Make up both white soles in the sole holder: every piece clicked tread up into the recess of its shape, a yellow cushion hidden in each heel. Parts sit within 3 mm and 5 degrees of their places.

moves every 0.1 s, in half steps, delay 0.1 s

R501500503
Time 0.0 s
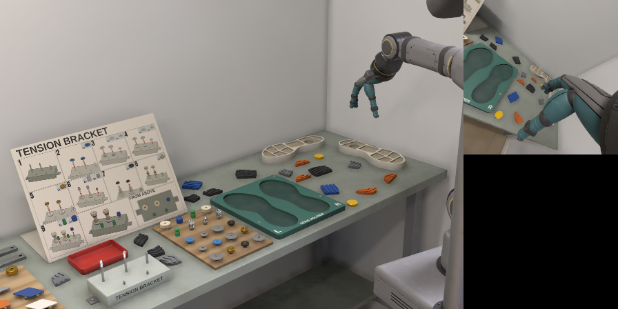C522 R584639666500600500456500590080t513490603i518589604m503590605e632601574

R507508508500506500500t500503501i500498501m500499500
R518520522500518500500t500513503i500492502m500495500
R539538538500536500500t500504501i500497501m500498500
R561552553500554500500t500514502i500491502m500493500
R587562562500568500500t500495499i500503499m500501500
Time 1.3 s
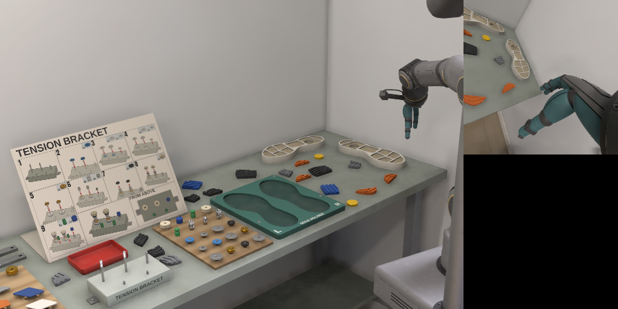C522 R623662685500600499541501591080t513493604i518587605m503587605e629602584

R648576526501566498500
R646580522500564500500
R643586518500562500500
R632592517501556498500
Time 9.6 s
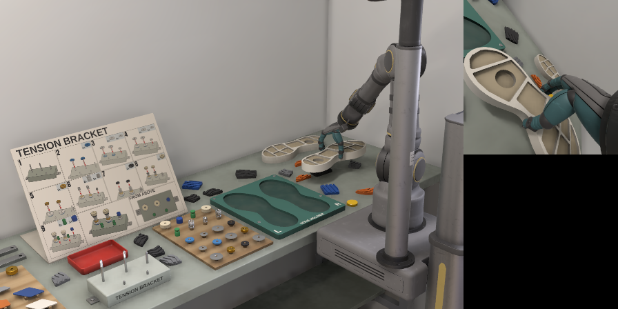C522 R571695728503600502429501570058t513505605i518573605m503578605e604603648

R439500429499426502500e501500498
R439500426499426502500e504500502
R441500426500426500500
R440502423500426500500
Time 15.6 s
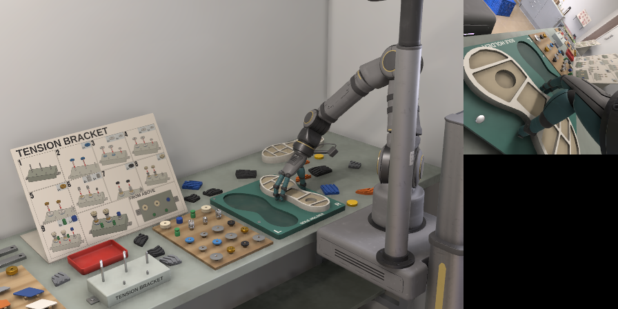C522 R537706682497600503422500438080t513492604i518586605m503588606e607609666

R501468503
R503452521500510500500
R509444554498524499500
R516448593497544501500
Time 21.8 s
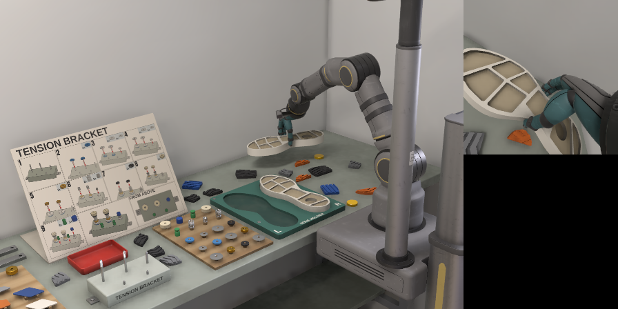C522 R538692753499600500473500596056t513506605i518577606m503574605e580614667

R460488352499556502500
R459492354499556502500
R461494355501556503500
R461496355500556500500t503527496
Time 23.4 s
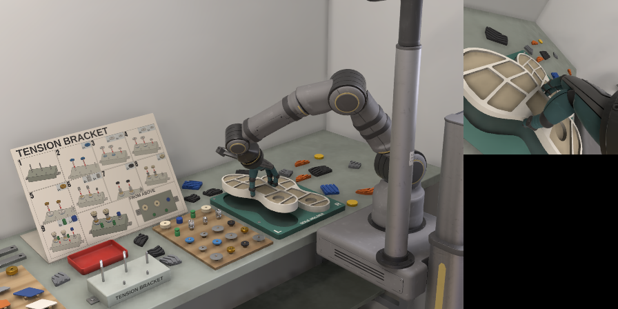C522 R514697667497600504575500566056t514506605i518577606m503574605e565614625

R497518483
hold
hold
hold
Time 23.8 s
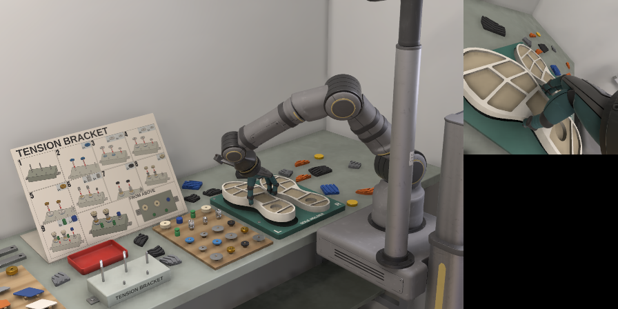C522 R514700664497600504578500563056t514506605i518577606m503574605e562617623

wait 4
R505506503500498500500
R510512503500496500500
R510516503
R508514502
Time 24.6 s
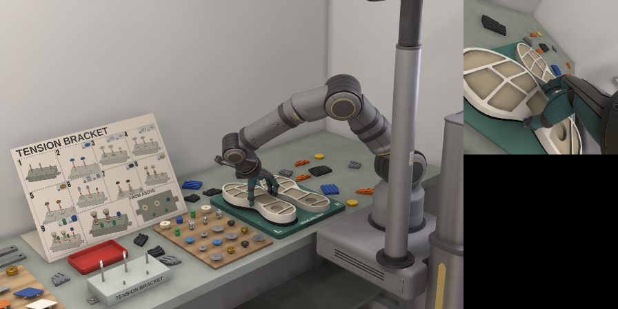C522 R514702664497600504577500564056t514506605i518577606m503574605e562617623

R504512502
R502512501
R501512503
R501512503
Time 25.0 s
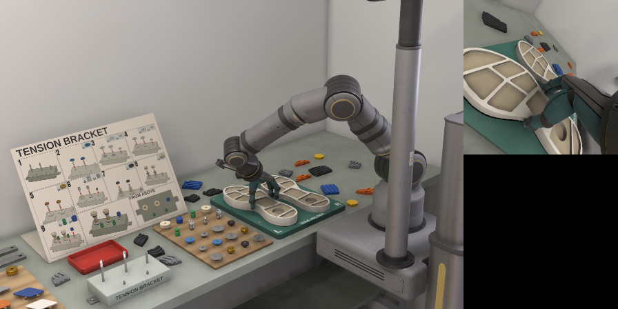C522 R515704664497600504577500564056t514506605i518577606m503574605e562617623

R501510503
Rt501527495m500492499
hold
R502500501
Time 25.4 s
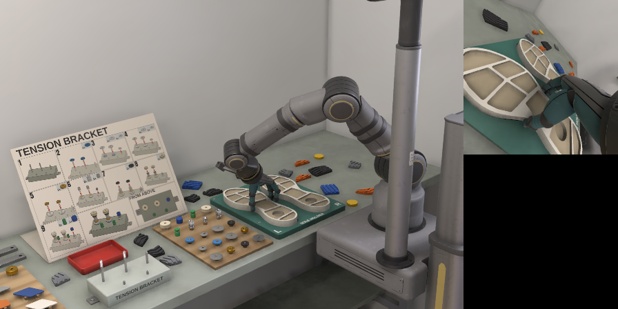C522 R515706664497600504577500564056t513506605i518577606m503574605e561618622

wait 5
Rt501514499i500490500m500496500
R501500503t500500501i500499500m500499500
Rt500499500i500501500m500501500
Rt500499500i500502500m500502500
Ri500502500m500503500
Rt500499500i500503500m500503500
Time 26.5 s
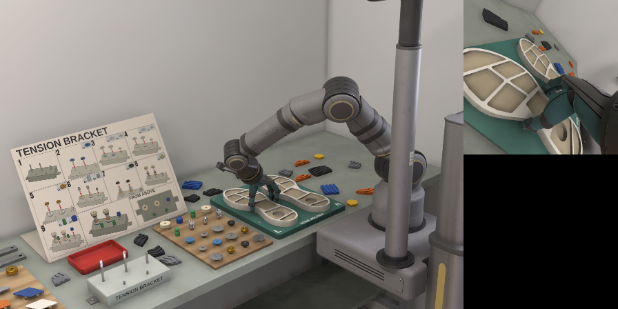C522 R515706664497600504577500564062t513503605i518579606m503576605e561618622

Rt500490500i500508500m500507500
hold
Rt500494500i500503500
Ri500499501
R502488501t500502500i500496501
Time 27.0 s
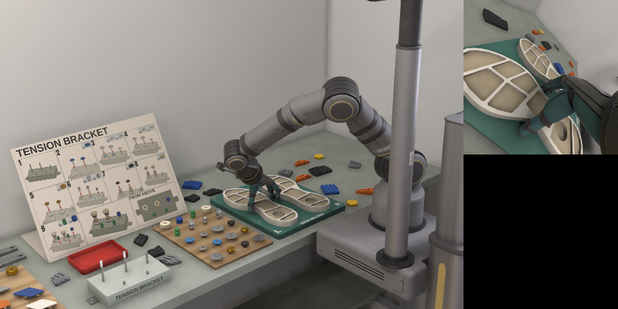C522 R515706664497600504577500564078t513494605i518587605m503582605e561618622

R502468501i500497500
R491452513500486500500
R475444532500464500500i500502499
R454450555500440500500
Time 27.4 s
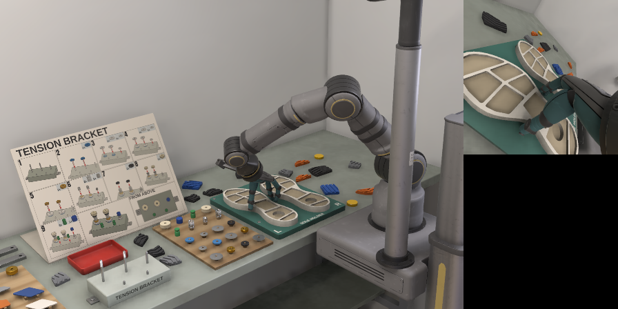C522 R515702664497600504576500565073t513496605i518580607m503583605e563616623

R437460571500422500500
R429472583498410499500i500504498
R425480586501404498500
R424484589501400498500
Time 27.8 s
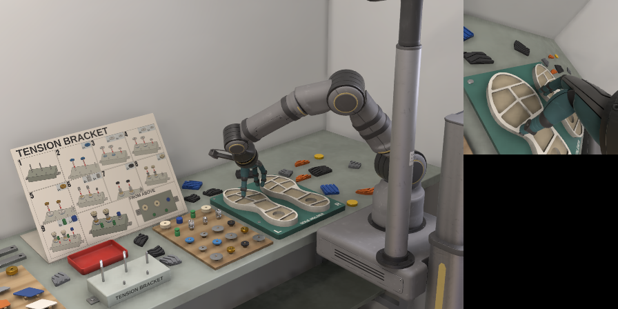C522 R506696673496600502549500587072t513496605i518580607m503583605e565614626

R422488588501400498500
R422492588501400498500
R422496588500400500500
R422498588500400500500
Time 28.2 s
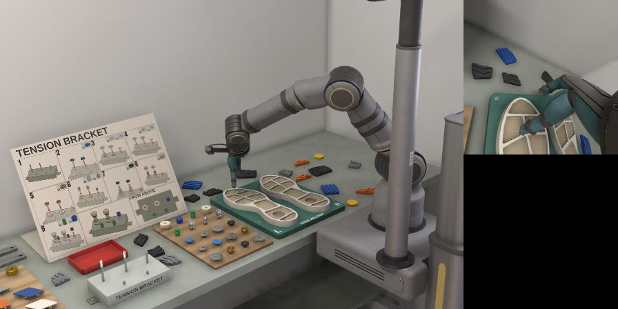C522 R494694686498600500498500600073t513496605i518580607m503583605e564614632

R422500588502400501500
R422502588502400501500
R421506590502400501500
R425510587502404501500
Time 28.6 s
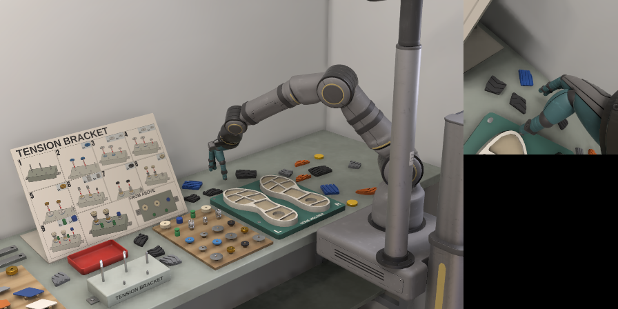C522 R482694699500600499448501585073t513496605i518580607m503583605e562616645

R428512585501410503500
R440514575500422504500
R453520562500438504500
R469520543500456504500
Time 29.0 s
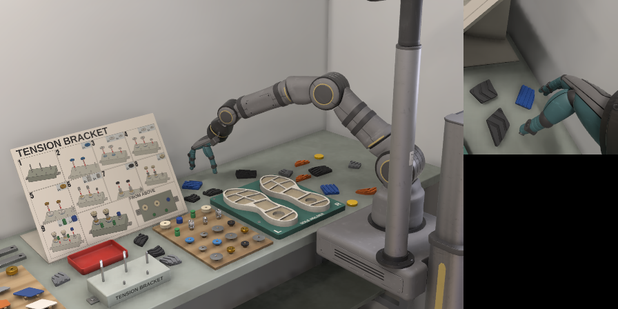C522 R471696712502600500414501550073t513496605i518580607m503583605e560626665

R483516525
hold
hold
hold
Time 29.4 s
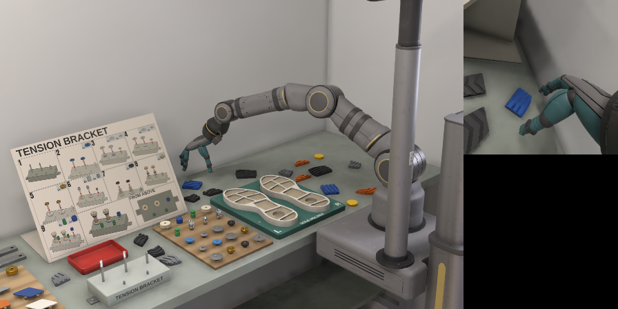C522 R466699717500600500406500533073t513496605i518580607m503583605e559635674

hold
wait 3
R503498499
hold
hold
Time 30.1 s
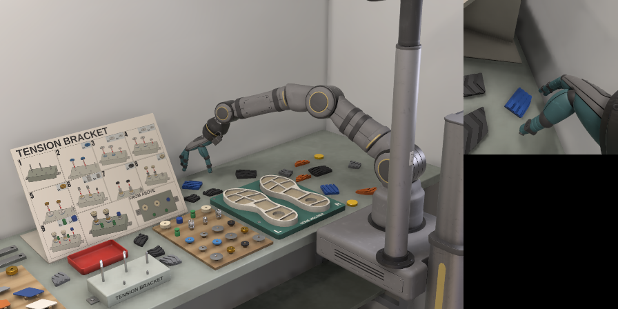C522 R466699717500600500406500533073t513496605i518580607m503583605e559635674

hold
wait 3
R487514491
R476528481
R471544474
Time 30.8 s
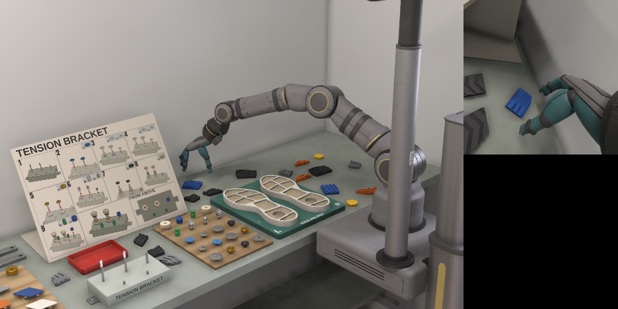C522 R466700716500600500406500533073t513496605i518580607m503583605e559635674

R476550472
R486550479
R493546487
R498532495
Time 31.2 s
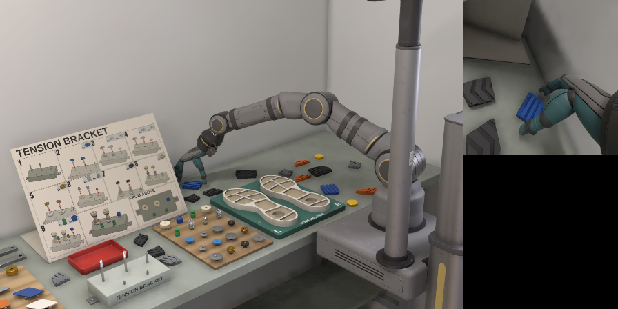C522 R462707712500600500406500533073t513496605i518580607m503583605e555639672

hold
hold
Ri500504498m500501500
Ri500506498
Rt500502500m500499500
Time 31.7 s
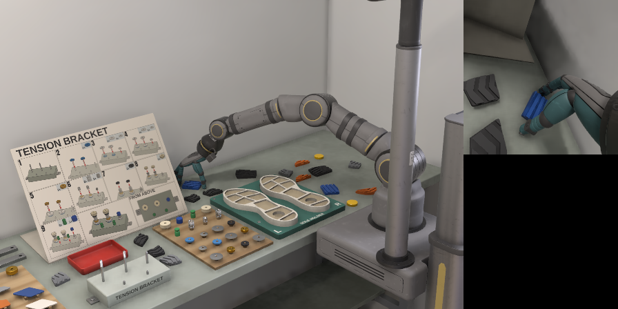C522 R462710712499600501406499533073t513496605i517581607m503583605e555640672

R502500501t500506501i500503499m500498500
R502496501t500511501i500499500m500496500
R502494501t500511501i500497500m500495500
hold
Rt500506500i500499500m500497500
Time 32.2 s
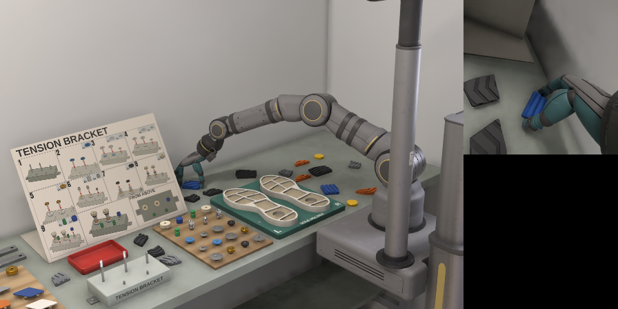C522 R462710712500600500406500533059t513506606i517577607m503579605e555640672

Rt500504499i500500499m500497500
hold
Rt500505500i500500499m500497500
R502496501t500506500i500499499m500496500
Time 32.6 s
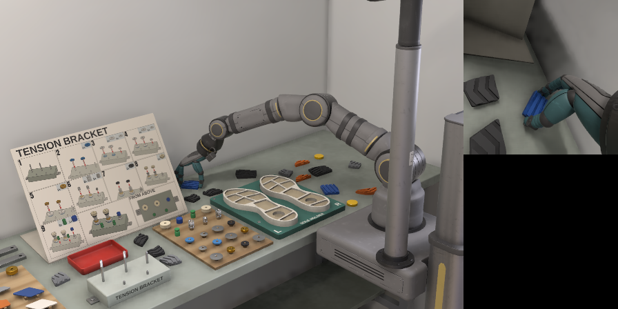C522 R462709712500600500406500533055t513508605i517575608m503576605e555640672

R503478499499502502500t500507500i500498499
R507458495i500499498
R529440474500510500500
R553434448500518500500
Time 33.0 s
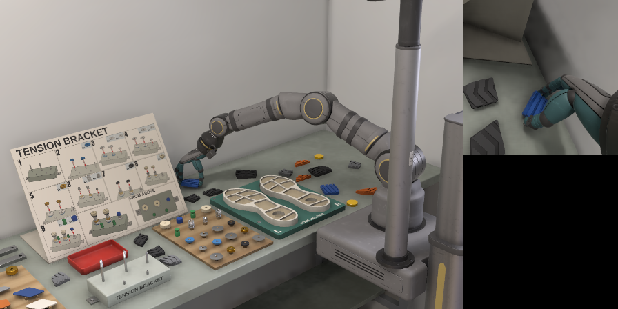C522 R462706711499600500406499534053t513508605i517574608m503575605e555639672

R583440421500528500500t500507499i500498499m500496500
R603450402500536500500t500508499i500496500m500494500
R617464393498540499500t500508499
R623472390498542499500t500509499i500495500m500493499
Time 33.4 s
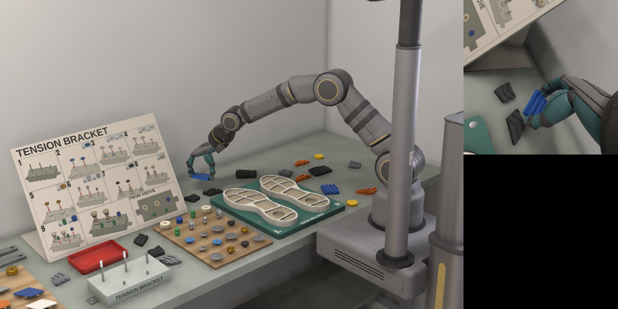C522 R474698700499600501411499546053t513509605i517574606m503575605e563622662

R625482386498542499500t500510499
R625488386498542499500
R618494391498540499500
R609502400498538499500
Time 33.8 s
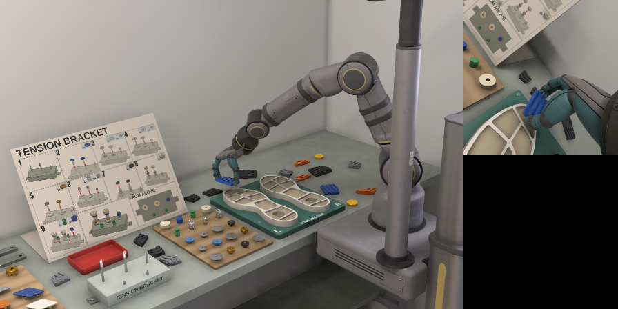C522 R493695682499600500424499565052t513509605i517573606m503574605e575608642

R588510419498530499500
R566518439499524497500
R540516464
R520510483501508498500
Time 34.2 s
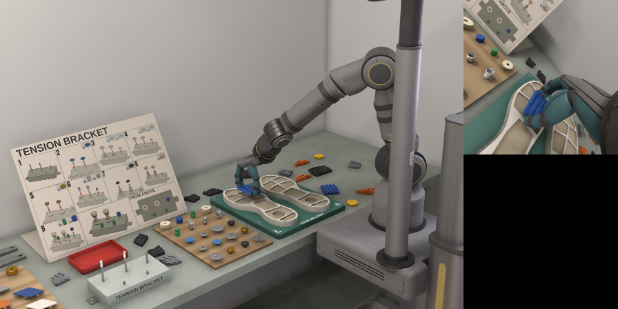C522 R506696670499600500435499576052t513509605i517573606m503574605e587603636

hold
hold
hold
hold
B499496500
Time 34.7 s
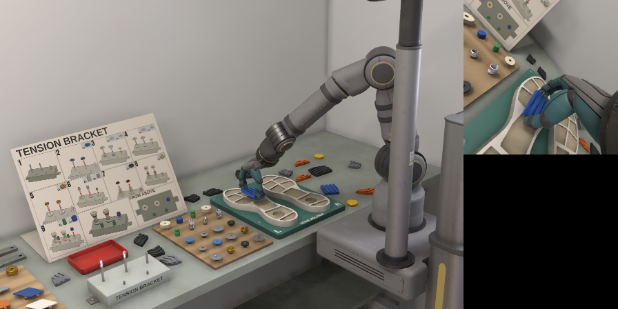C522 R508697668499600500437499578052t513509605i517573606m503574605e588603636

B495485500
B489470501
B484456501
B482448501
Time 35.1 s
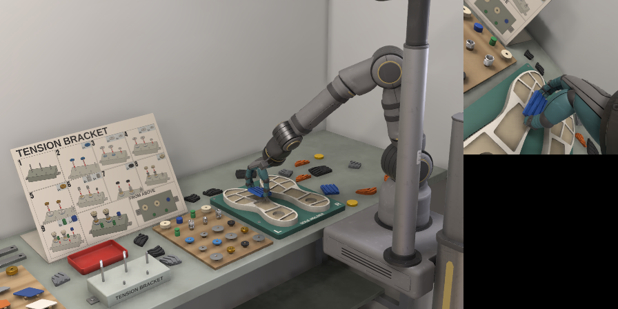C522 R515697671500600500437500578052t513509605i517573606m503574605e593603638

B482447500
Rt499510499 B484453500
B487464500
B493480501
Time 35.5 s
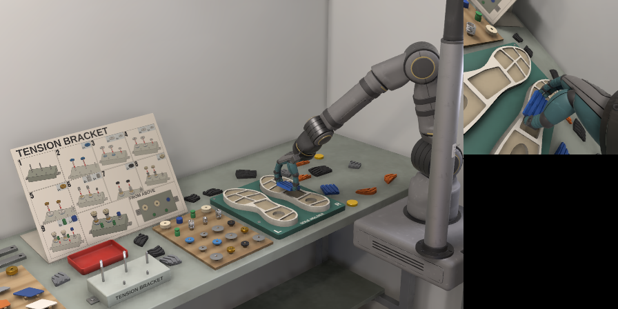C522 R535697678499600500437499578052t513509605i517573606m503574605e613603645

hold
hold
hold
hold
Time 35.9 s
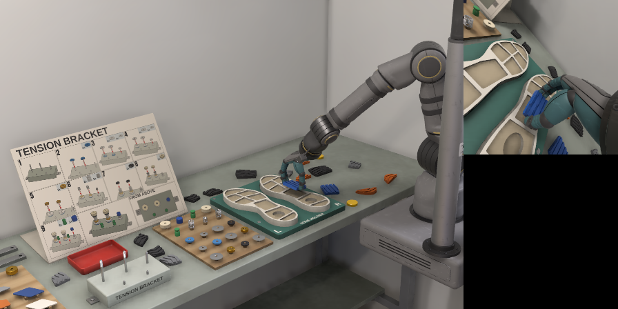C522 R538697679500600500437500577052t513509605i517573606m503574605e618603646

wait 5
R501500503
hold
hold
R500512500503494495500
R497524496506488492500
R497530496506488492500
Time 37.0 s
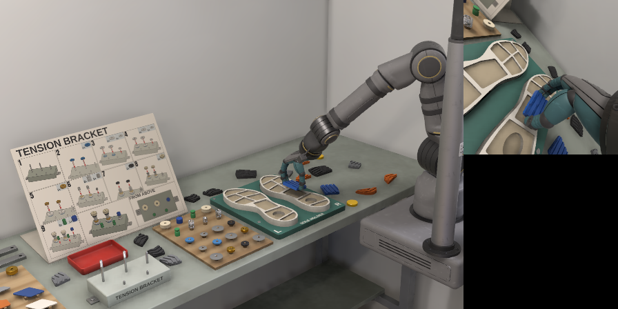C522 R538697679500600500436500577052t513509605i517573606m503574605e618603646

R498526499
R502516501
R501510503t501508499i500494499m500494500
hold
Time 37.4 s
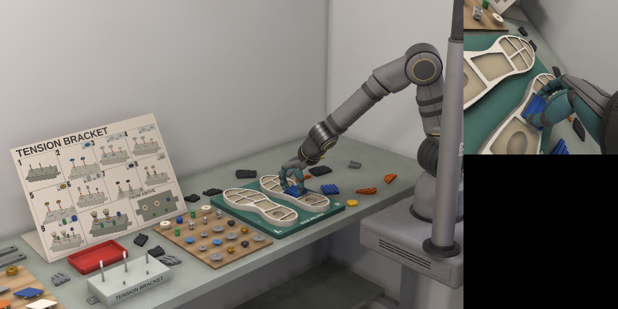C522 R537701678503600503433500574043t513514604i517570606m503570604e614604645

R501508503t501507499
hold
hold
hold
hold
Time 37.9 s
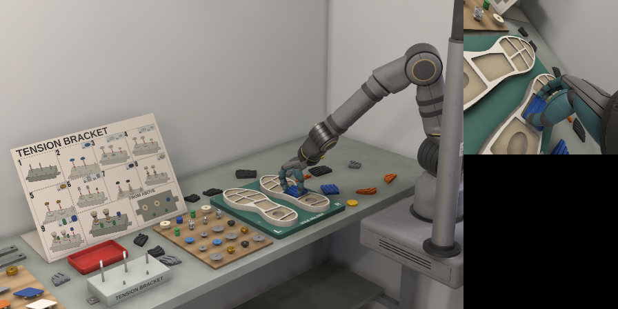C522 R537701678503600504432499574042t513514604i517567605m503570604e614604645

hold
R503506504
R503504504
R502502501493500505500
R502502501486498511500
R502504501486498511500
R502506501489498508500
hold
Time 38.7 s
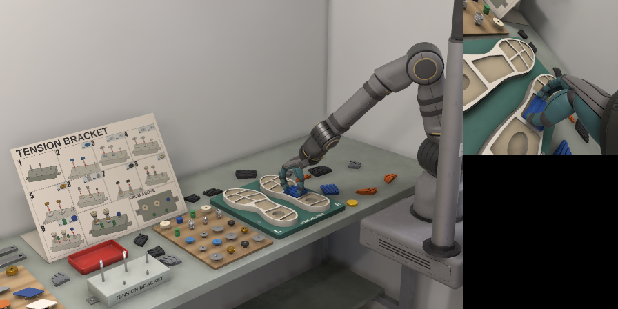C522 R537701678499600500432500573041t513514604i517566605m503570605e616604646

hold
hold
hold
hold
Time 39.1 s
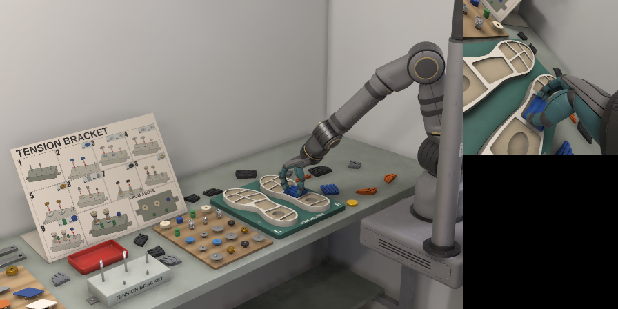C522 R537701678497600498432499573041t513514604i517566605m503570604e616603646

hold
hold
R499500502500500500500
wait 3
R501500503500500500500
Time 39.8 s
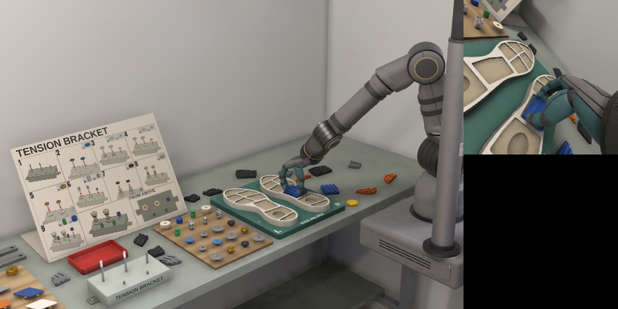C522 R537701678497600499432499573041t513514604i517566605m503570605e616603646

hold
hold
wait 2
R500502500498500499500t500506499i500501500
R500506500496500498500t499500500i501503500m501498500
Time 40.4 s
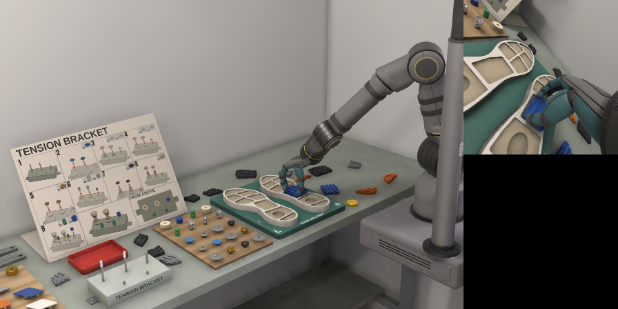C522 R537701678497600499431499573041t514514604i517566605m503570605e616603646

R500508500t499494500i501506500m501502500
Rt499492500i500506500m500503500
Rt499492500
Rt500495500m500504501
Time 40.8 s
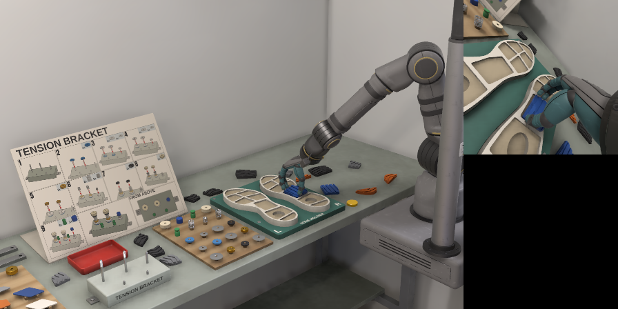C522 R537701678497600498432500573047t513510604i518571605m503570604e616603646

hold
hold
R501496503496500494500m501502501
R500480504490500484500
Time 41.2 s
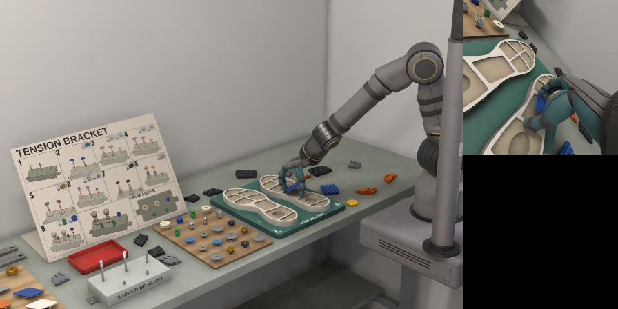C522 R537702678498600498432500573054t513506604i517572605m503574605e616604646

R504470500484498478500m500500501
R513468493484498478500m500498500
R527478482488498485500
R539490477
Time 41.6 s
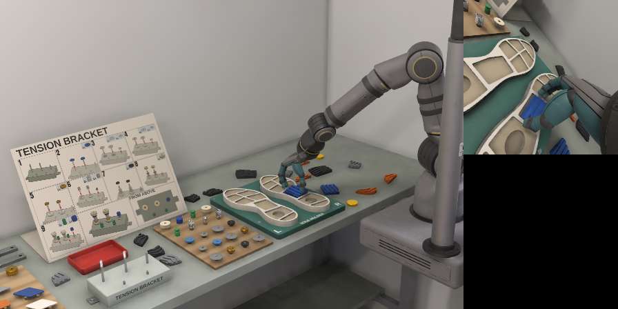C522 R538698678506599492432510573055t513506604i517572605m504574606e616603648

R540504478
R530518486498500499500
R514528494
R505532498
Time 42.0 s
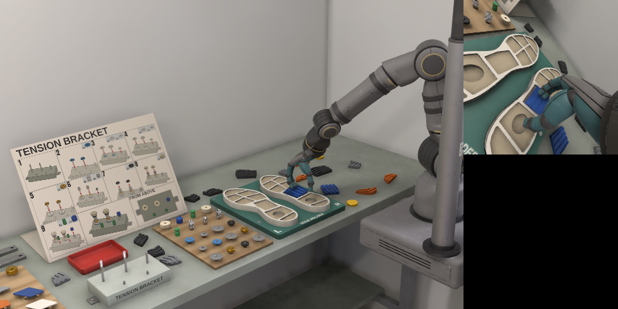C522 R544698674510599489432514572055t513505604i517572605m504573606e621602648

R502530501
R503530499m500501501
hold
R505524498i501501501m500503503
